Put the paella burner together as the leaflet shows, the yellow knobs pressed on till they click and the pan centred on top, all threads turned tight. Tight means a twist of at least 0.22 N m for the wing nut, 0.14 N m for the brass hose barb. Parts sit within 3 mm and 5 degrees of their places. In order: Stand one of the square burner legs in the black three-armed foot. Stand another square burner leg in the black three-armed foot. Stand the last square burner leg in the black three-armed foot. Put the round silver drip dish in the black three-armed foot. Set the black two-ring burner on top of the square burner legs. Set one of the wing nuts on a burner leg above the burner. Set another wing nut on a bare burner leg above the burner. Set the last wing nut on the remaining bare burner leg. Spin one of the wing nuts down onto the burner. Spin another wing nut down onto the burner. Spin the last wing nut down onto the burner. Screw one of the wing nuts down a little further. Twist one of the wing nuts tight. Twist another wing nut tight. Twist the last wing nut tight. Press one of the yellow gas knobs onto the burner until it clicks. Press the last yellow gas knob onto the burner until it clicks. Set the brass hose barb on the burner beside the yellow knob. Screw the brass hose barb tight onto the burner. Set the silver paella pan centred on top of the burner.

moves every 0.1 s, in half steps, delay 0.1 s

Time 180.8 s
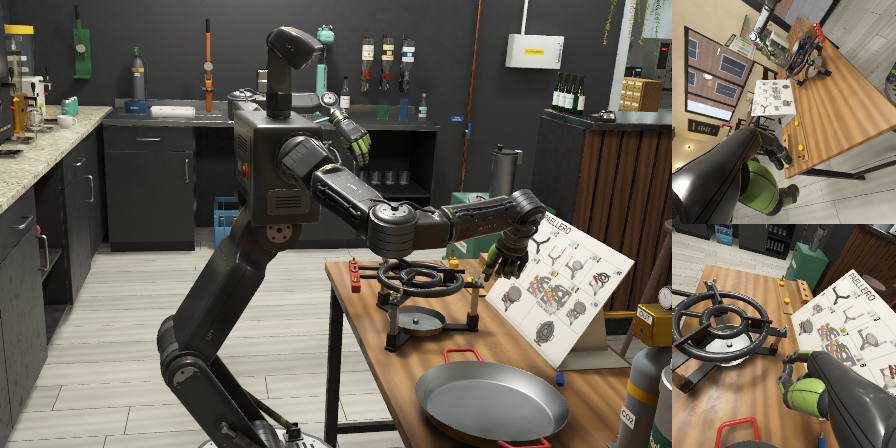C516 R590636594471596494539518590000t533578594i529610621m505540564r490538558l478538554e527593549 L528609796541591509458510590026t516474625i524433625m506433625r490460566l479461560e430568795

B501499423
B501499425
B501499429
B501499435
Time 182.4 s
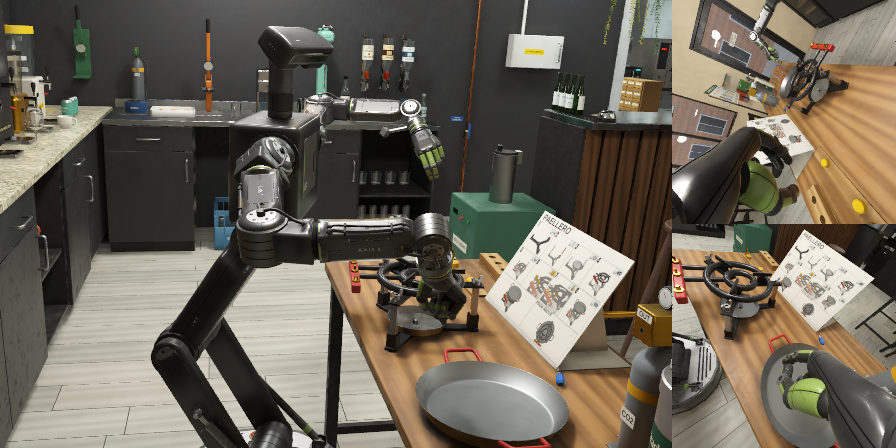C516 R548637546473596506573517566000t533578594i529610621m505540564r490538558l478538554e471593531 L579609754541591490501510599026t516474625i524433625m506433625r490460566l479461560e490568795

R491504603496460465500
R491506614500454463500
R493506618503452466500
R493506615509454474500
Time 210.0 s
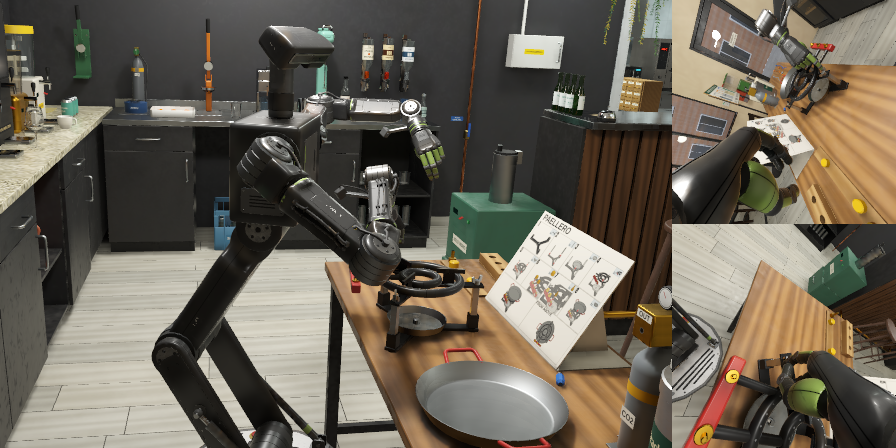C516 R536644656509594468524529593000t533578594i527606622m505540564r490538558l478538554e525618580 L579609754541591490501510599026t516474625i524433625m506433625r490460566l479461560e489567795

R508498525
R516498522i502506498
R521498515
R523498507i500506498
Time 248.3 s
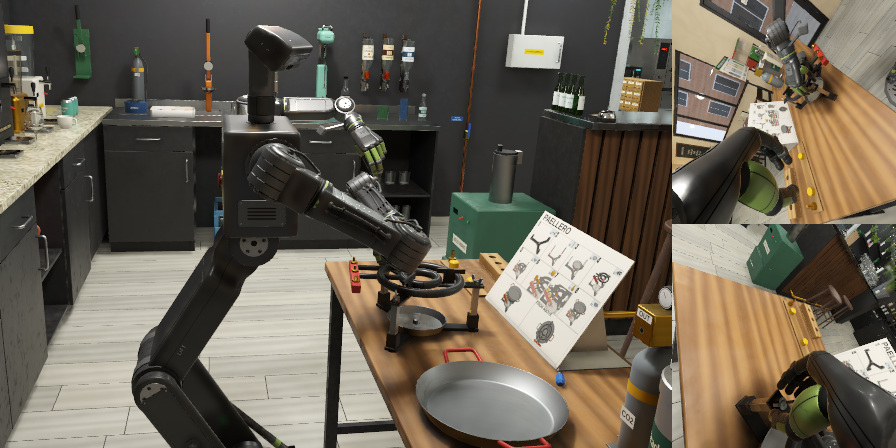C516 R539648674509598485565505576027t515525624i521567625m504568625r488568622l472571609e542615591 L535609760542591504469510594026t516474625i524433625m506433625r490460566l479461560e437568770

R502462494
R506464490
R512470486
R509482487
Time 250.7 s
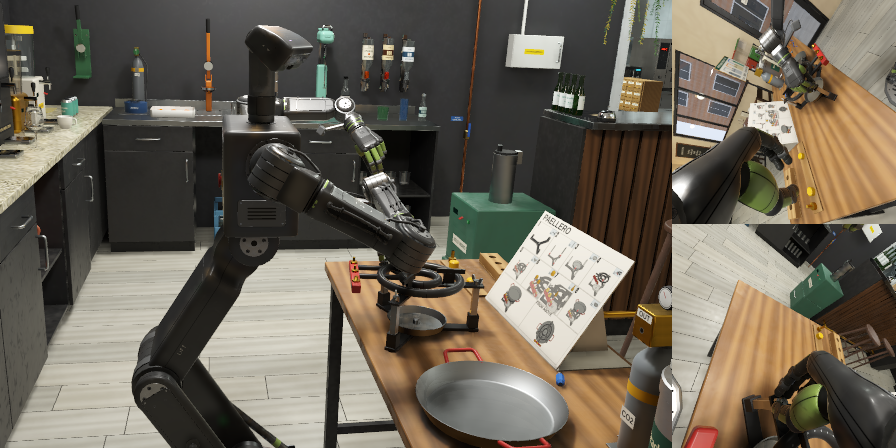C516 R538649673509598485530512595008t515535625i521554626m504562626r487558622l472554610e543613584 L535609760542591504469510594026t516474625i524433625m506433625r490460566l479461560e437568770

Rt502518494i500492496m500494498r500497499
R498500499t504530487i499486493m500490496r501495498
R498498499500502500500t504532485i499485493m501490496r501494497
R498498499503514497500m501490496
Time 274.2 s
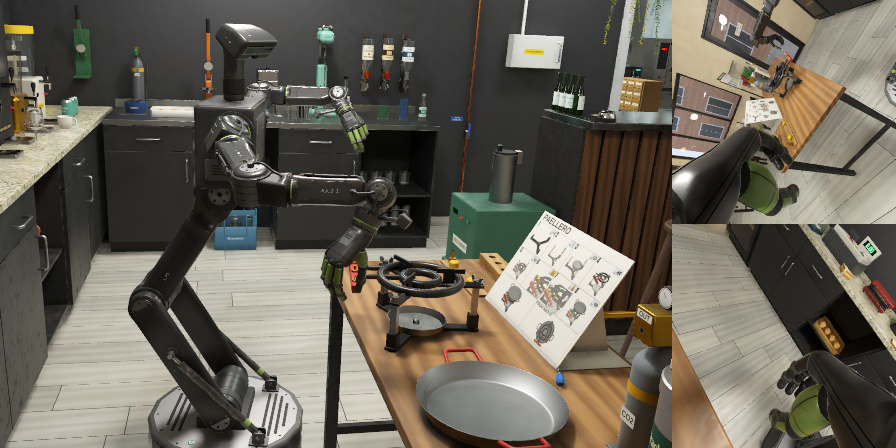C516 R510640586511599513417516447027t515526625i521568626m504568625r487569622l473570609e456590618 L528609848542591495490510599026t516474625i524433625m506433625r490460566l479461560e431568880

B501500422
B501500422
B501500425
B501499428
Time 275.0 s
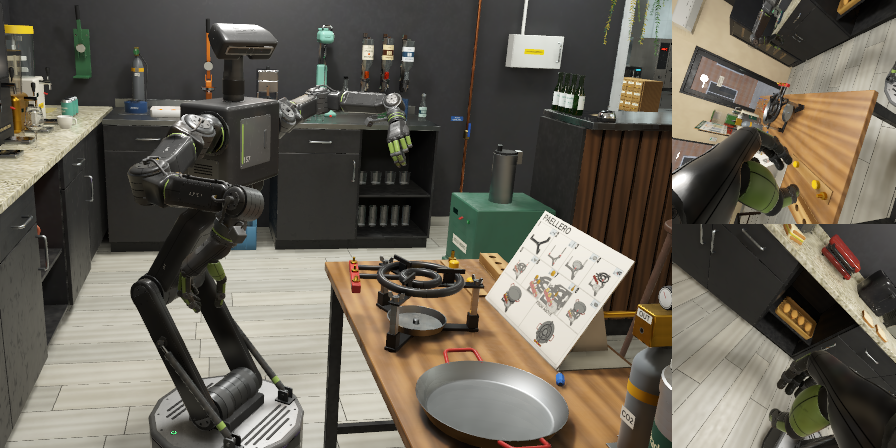C516 R437640563516599507403517485027t515526625i521568626m504568625r487569622l473570609e400590614 L561608795536591478531510594026t516474625i524433625m506433625r490460566l479461560e486568863

B501500476
B500500488
hold
hold
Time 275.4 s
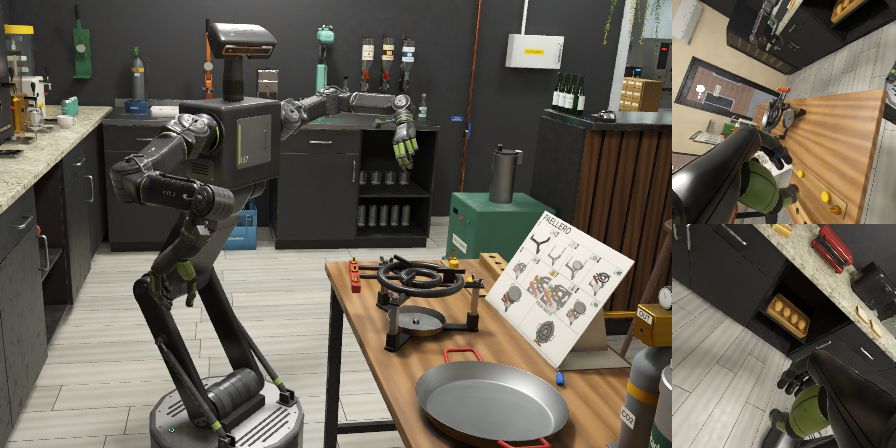C516 R426640563516599506402517491027t515526625i521568626m504568625r487569622l473570609e390590617 L564609787535591476537510592026t516474625i524433625m506433625r490460566l479461560e496568858

R508492499497478503500 L508516491500490500500t499502500i500498500m500498500
R520484499498456506500 L521536479500476500500t499510500i500490500m500490500
R528480498496442507500 L539562465502462501500
R530480499495436509500 L551578457503452500500t500507500
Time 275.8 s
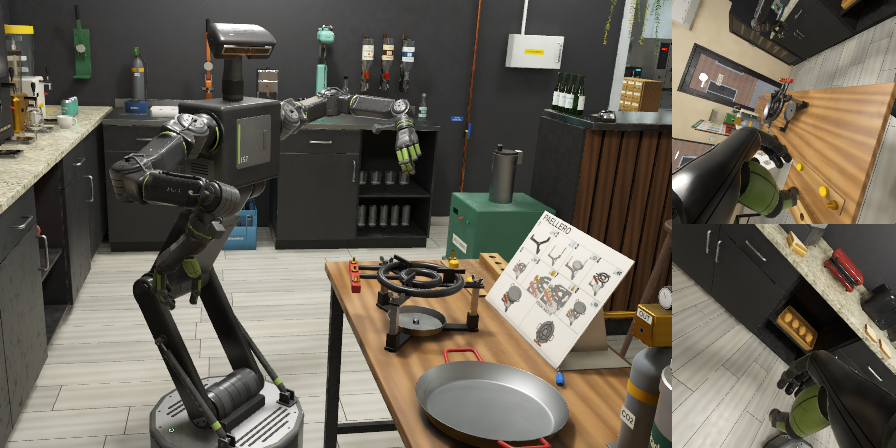C516 R429637562511599508407513465027t515526625i521568626m504568625r487569622l473570609e389590617 L569616783538591483522510597041t515481625i524425625m506425625r490460566l479461560e498570857

R528480501495436509500 L553586451501448498500
R526480501496440510500 L552582452500446497500
R524480502496442510500 L552580449498446499500
R526480504495440509500 L553582448498446499500
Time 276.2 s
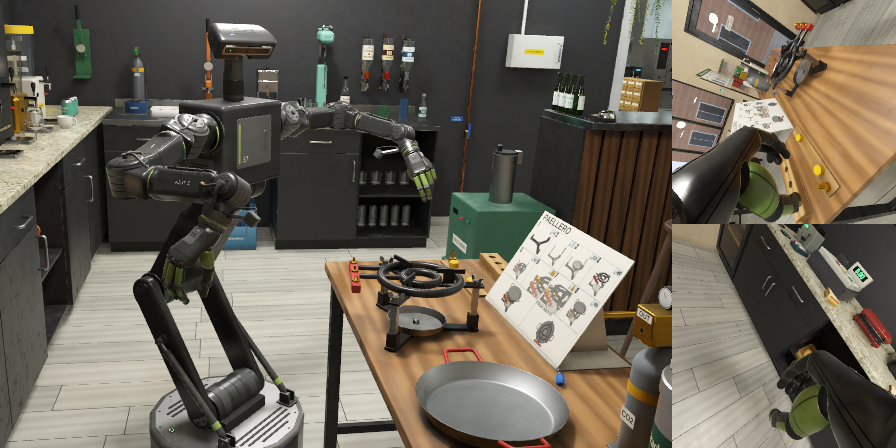C516 R435633562499600507432505427027t515526625i521568626m504568625r487569622l473570609e387588617 L580635773541591499484509598046t515484625i524423625m506423625r490460566l479461560e507584851

R526480507495438509500 L559586447498444499500
R528480508495434509500 L561590444497440500500
R526480509495434512500 L563590446497440503500
R525480514495434512500 L562586450499442507500
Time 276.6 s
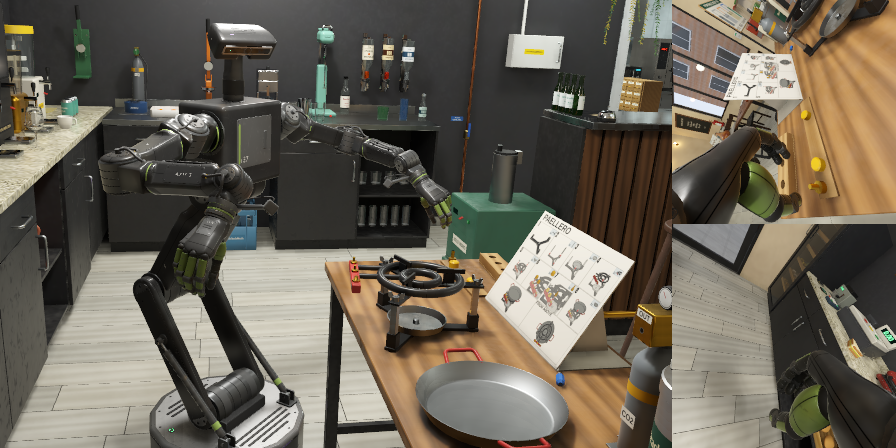C516 R440630563491600501468498405027t515526625i521568626m504568625r487569622l473570609e383586617 L591652762537592511450510586046t515484625i524423625m506423625r490460566l479461560e514599840

R525478517495434512500 L552574458499450507500
R523478520494432510500 L539556467500464506500
R522478524494434510500 L523530483500478503500
R519476527494434510500 L507510495
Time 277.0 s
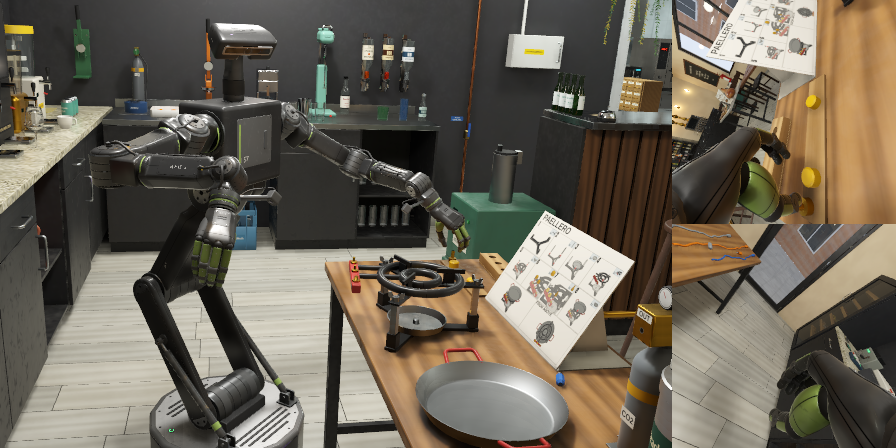C516 R446625566482598488523493403027t515526625i521568626m504568625r487569622l473570609e375582620 L601667754526594521425506565046t515484625i524423625m506423625r490460566l479461560e521616818

R519476530494432510500
R516478530493432508500
R515478532495432506500
R514478533495434506500
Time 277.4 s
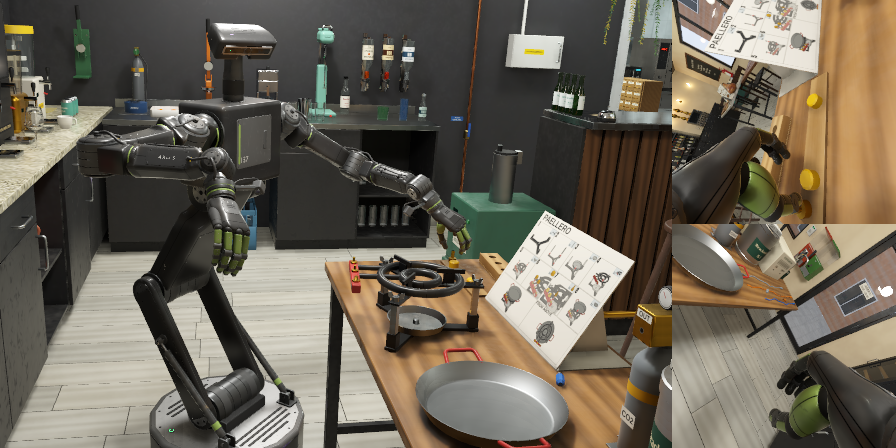C516 R450621571484596476563492423027t515526625i521568626m504568625r487569622l473570609e369578622 L601667754526594522424506565046t515484625i524423625m506423625r490460566l479461560e521617817

R511478536493434505500
R511478539495432503500
R507478541496432502500e469486518
R505478544496432502500
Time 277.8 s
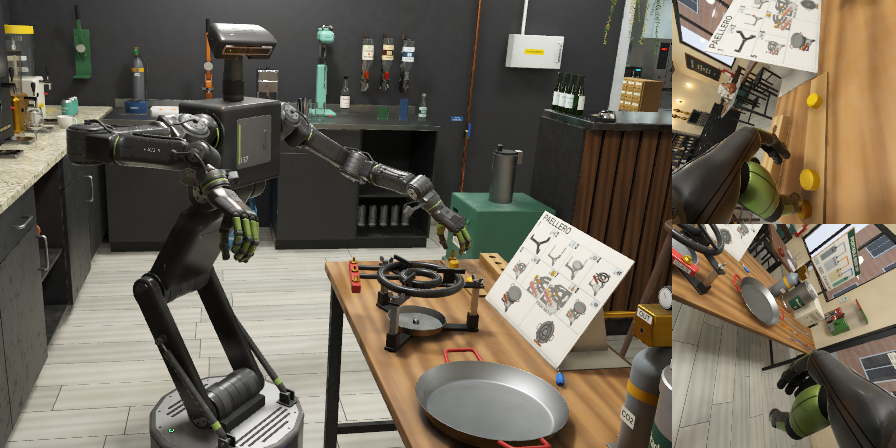C516 R453617579494594466593492463027t515526625i521568626m504568625r487569622l473570609e362573626 L601667754526594522424506565046t515484625i524423625m506423625r490460566l479461560e521617817

R502478544496432499500
R502480544497432497500
R501478545497430497500
R498478546497430497500
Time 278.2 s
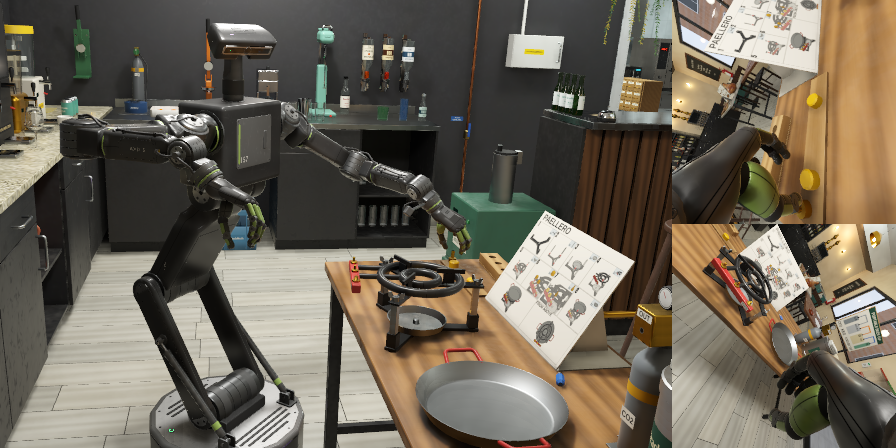C516 R455613588512592464599492513027t515526625i521568626m504568625r487569622l473570609e357570630 L601667754526594522424506565046t515484625i524423625m506423625r490460566l479461560e521617817

R499478547497430497500
R499478547500432497500
R498480546500436497500
R497482540500442497500
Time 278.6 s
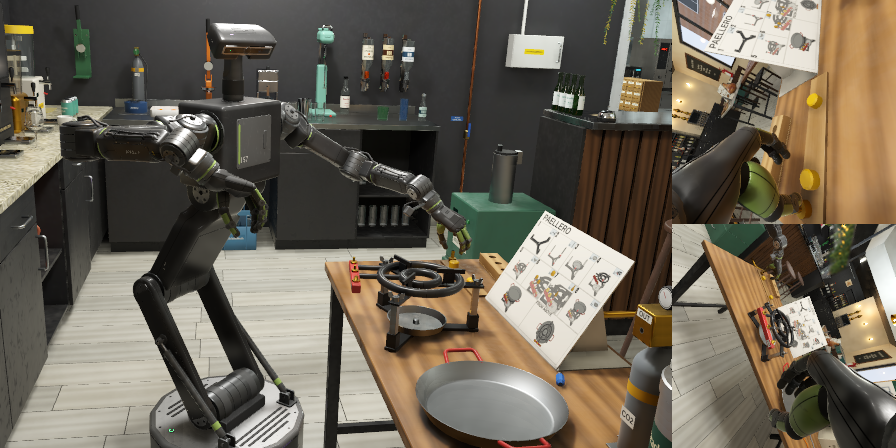C516 R455609598531591472580491559027t515526625i521568626m504568625r487569622l473570609e357572629 L601667754526594522424506565046t515484625i524423625m506423625r490460566l479461560e521617817

R498486530500458497500
R500492516500480500500
hold
R497498503
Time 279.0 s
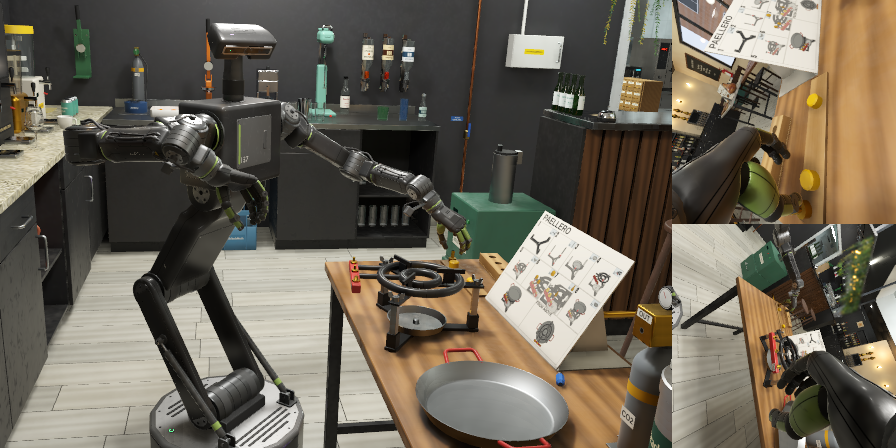C516 R455607603538590480563491577027t515526625i521568626m504568625r487569622l473570609e360573627 L601667754526594522424506565046t515484625i524423625m506423625r490460566l479461560e521617817

hold
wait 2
R497500503 L502498501
hold
L500498503
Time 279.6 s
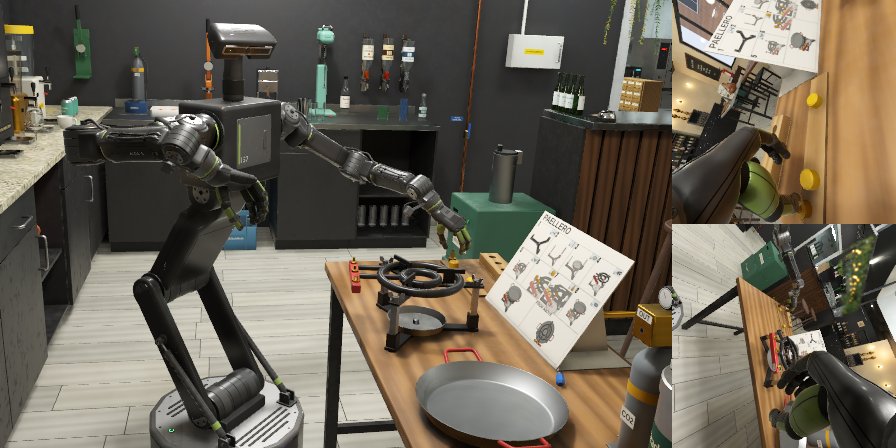C516 R455607603537591480563491577027t515526625i521568626m504568625r487569622l473570609e360573627 L602667754526594522424506565046t515484625i524423625m506423625r490460566l479461560e521617817

hold
hold
L499516502
L500534503500498500500
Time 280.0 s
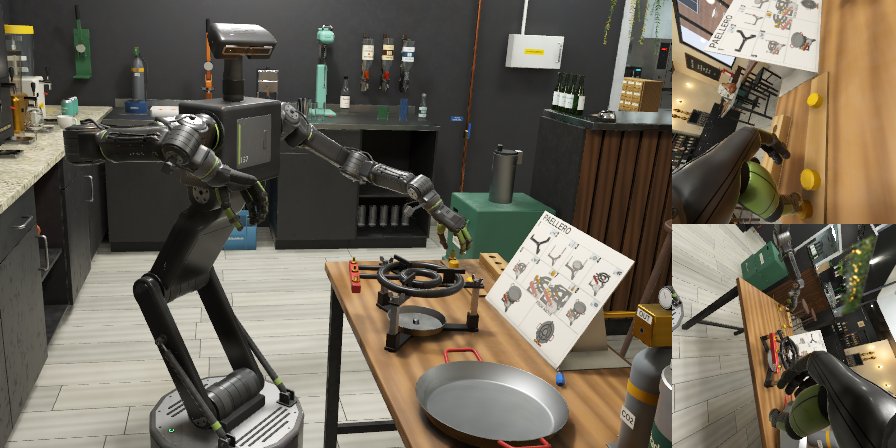C516 R455607603537591480563491577027t515526625i521568626m504568625r487569622l473570609e360573627 L602667754526594522424506565046t515484625i524423625m506423625r490460566l479461560e521617817

L502546504
L505546507
L503540505
L503528505
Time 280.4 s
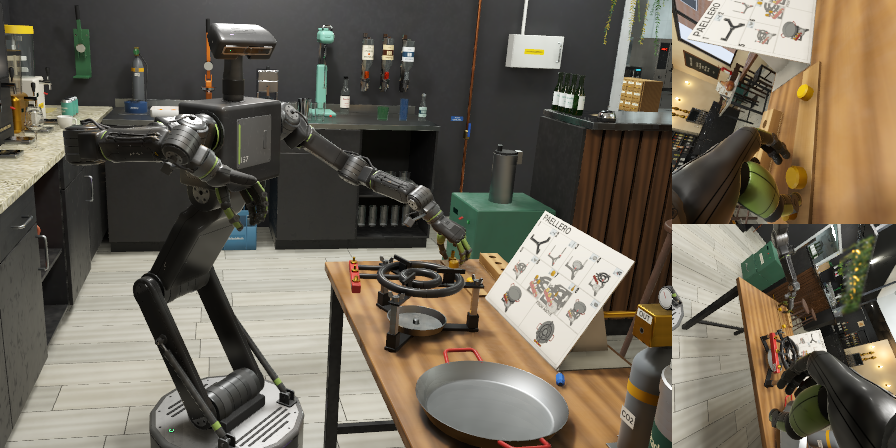C516 R455607603537591480563491577027t515526625i521568626m504568625r487569622l473570609e360573627 L603677755526594522423506564046t515484625i524423625m506423625r490460566l479461560e520620815

L500514503
hold
hold
Lt500494500i500505500m500505500
hold
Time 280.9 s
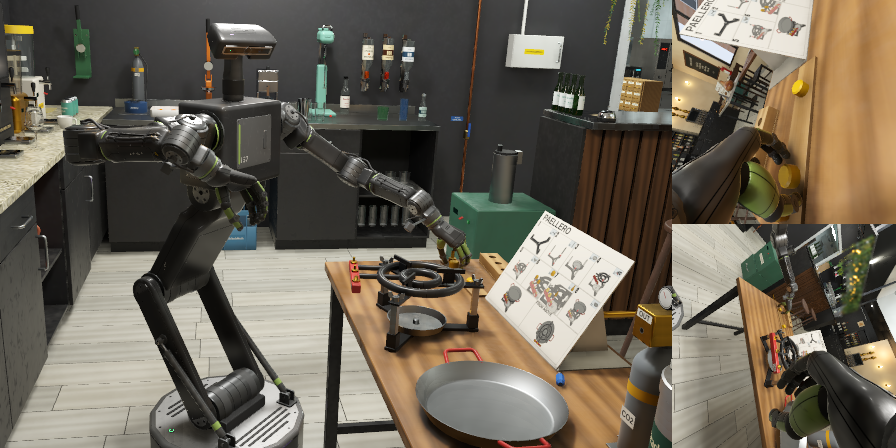C516 R455607603537591480563491577027t515526625i521568626m504568625r487569622l473570609e360573627 L603680755526594522424506564046t515484625i524423625m506423625r490460566l479461560e520621814

Lt500494500i500505500m500505500
Lt500495500i500505500m500505500
Lt500495500i500505500m500504500
Lt500495500i500505500m500505500
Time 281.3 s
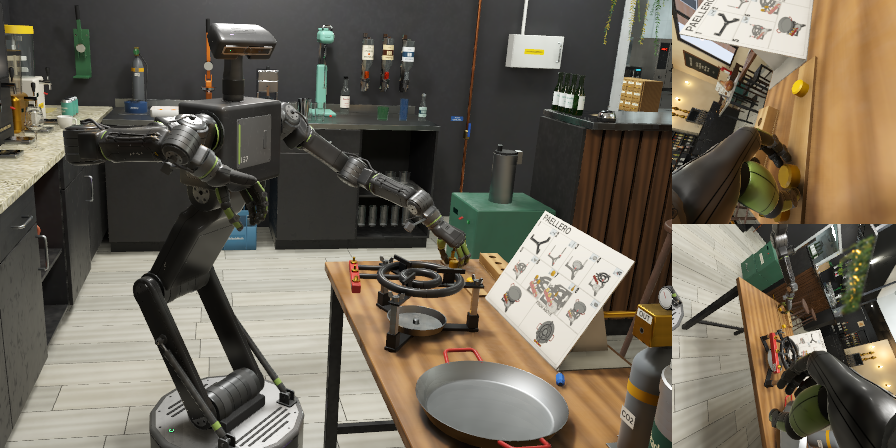C516 R455607603537591480563491577027t515526625i521568626m504568625r487569622l473570609e360573627 L603680755526594522424506564032t515477625i524430625m506430625r490460566l479461560e520621814

Lt500495500i500505500m500505500
Lt500499500i500505500m500500501
Lt500497499i500501500m500501500
Lt502484496i499506498m500506497r500499499l500499498
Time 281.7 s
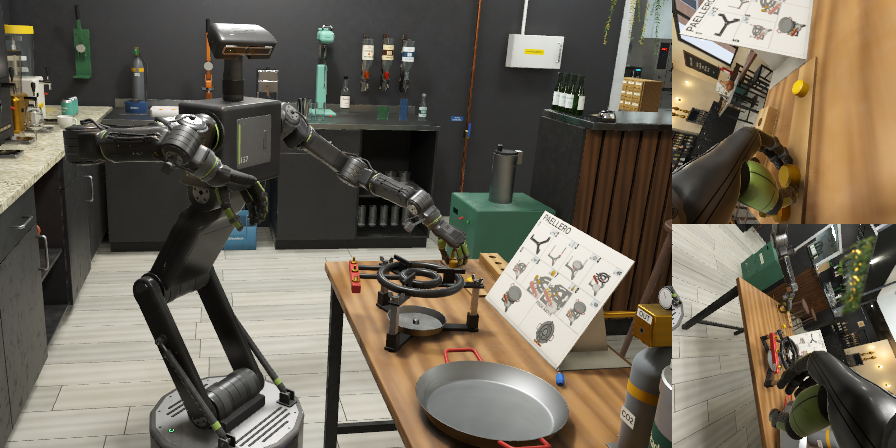C516 R455607603537591480563491577027t515526625i521568626m504568625r487569622l473570609e360573627 L603680755526594522424506564027t515475625i524434626m506432626r490460566l479461560e520621814

Lt503472491i498512496m499513495r500500497l500500497
Lt504465486i498517494m499517493l501500497
Lt503470488i498515495m499515494r500500497l501500497
Lt502478492i498512496m500512495r500500497
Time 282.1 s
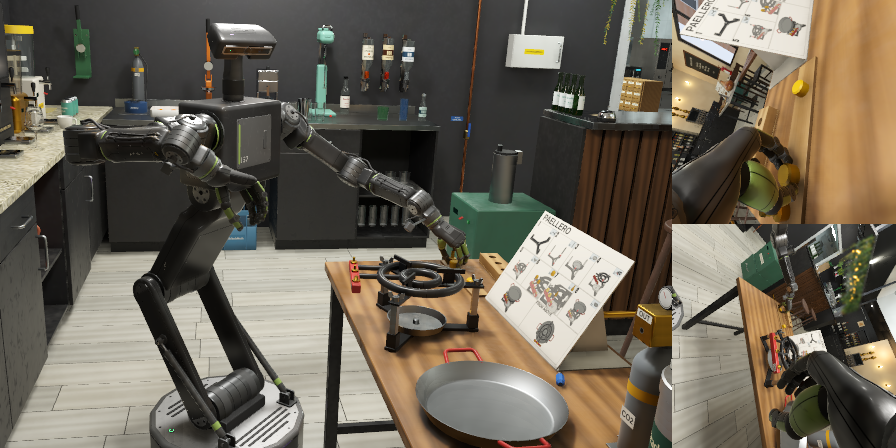C516 R455607603537591480563491577027t515526625i521568626m504568625r487569622l473570609e360573627 L603680755526594522424506564022t515471624i524435625m506433625r490460563l479461557e520621814

Lr500500497l500500498
Lr500500497l500500498
Ll500500498
L500496503i498511497m500511496r500499497l500499498
L499478502
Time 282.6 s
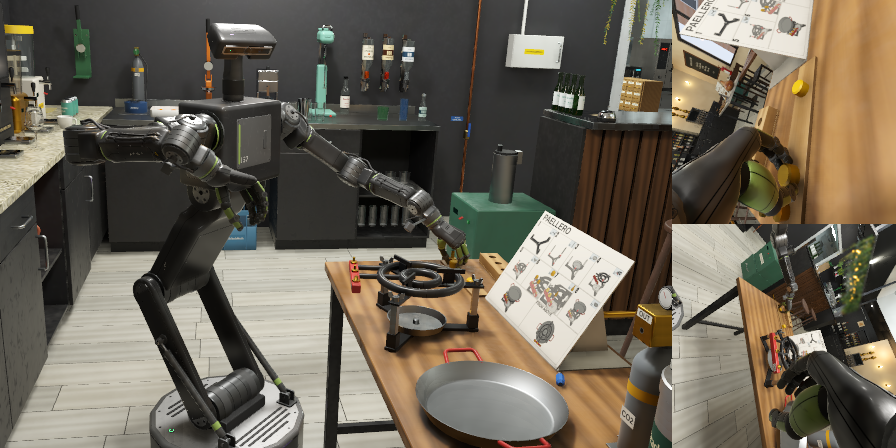C516 R455607603537591480563491577027t515526625i521568626m504568625r487569622l473570609e360573627 L603680755526594522424506564023t515472624i524435625m506433625r490460559l479461554e519621814

L496458499
L488436490500502500500r499499499l500499499
L477428478500504500500
L458432456500508497500t502476492i498512496m500512495r500499499l500499499
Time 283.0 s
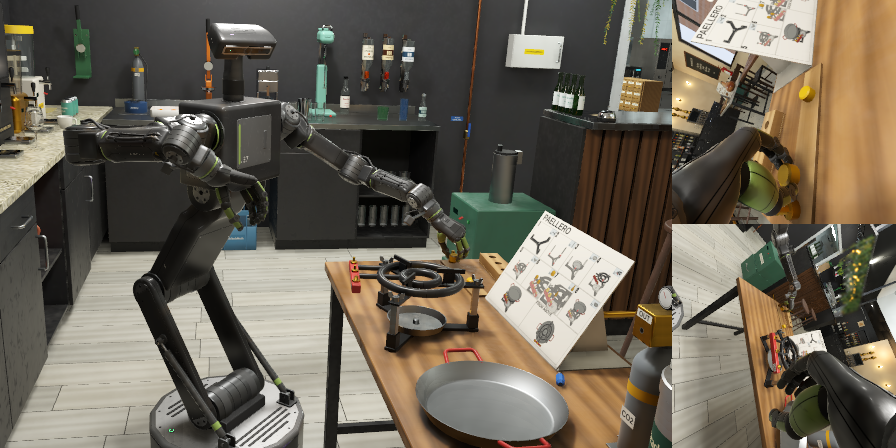C516 R455607603537591480563491577027t515526625i521568626m504568625r487569622l473570609e360573627 L602672754526594522424506565023t515472624i524434625m506433625r490459557l479460552e520619816

L437448432498514496500t502472490i498514495m499514494r500498499l500499499e504496498
L424458416497518495500t503469488i498516495m499515494e504502490
L420462410498520493500t503468487m499516493
L418462408498520496500t503471489i498514495m500514494
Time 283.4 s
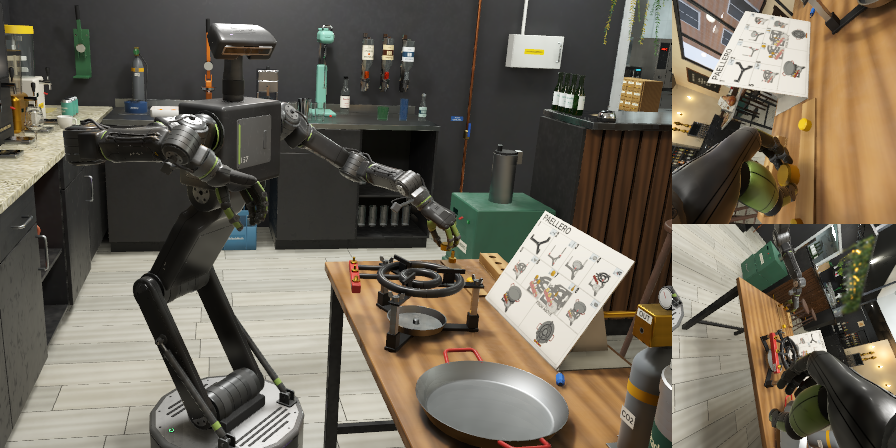C516 R455607603537591480563491577027t515526625i521568626m504568625r487569622l473570609e360573627 L590660740531593518430509571022t515472624i524435625m506433625r490457556l478458551e521618816

L417464407497520497500t502478493i498511497m500511496
L420464410497520497500t502476492i498512496m500512495
L420464410498522499500t502477493i498511497m500511496
L418462408498522499500
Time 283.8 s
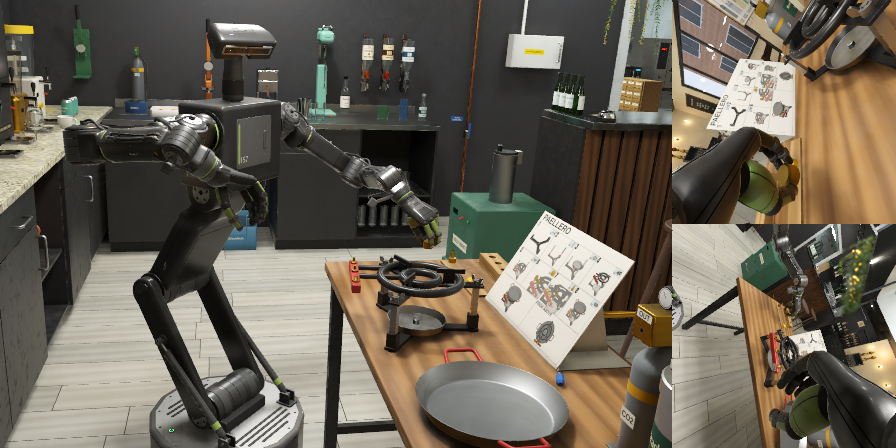C516 R455607603537591480563491577027t515526625i521568626m504568625r487569622l473570609e360573627 L573653720536592512442513580023t515472624i524435625m506433625r490457556l478458551e522621808

L419462407498520499500
L420464410500520500500e510500421
L420462410500522503500e510494418
L420462410500522503500e505492412
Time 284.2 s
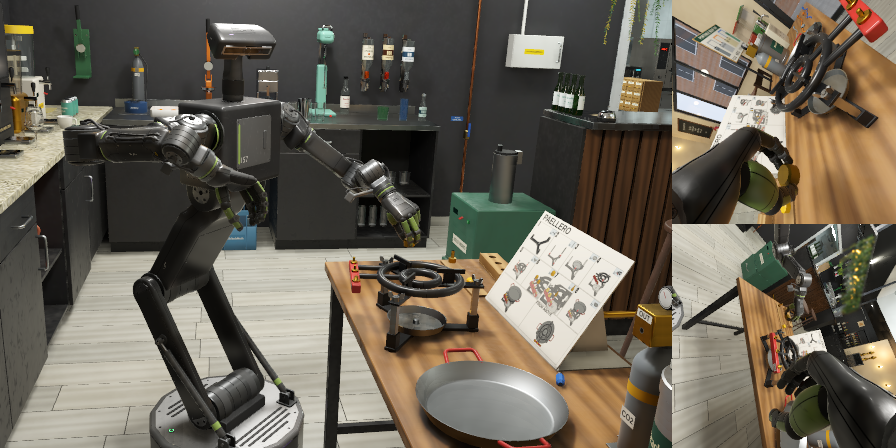C516 R455607603537591480563491577027t515526625i521568626m504568625r487569622l473570609e360573627 L553644697539592505457513589023t515472624i524435625m506433625r490457556l478458551e524623788

L421462408502520504500
L419462407503520503500
L420462410503520503500
L420462410505522504500
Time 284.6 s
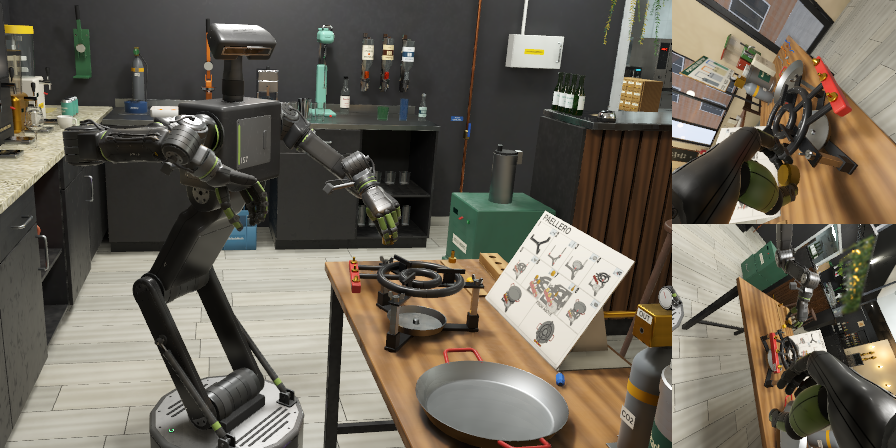C516 R455607603537591480563491577027t515526625i521568626m504568625r487569622l473570609e360573627 L538637679537593501469511595023t515472624i524435625m506433625r490457556l478458551e524621773

L423466412505522504500
L433482424505518504500
L446502443503514503500t502475491i498512496m500512495
L468522467500508503500t503472489i498514495m500514494
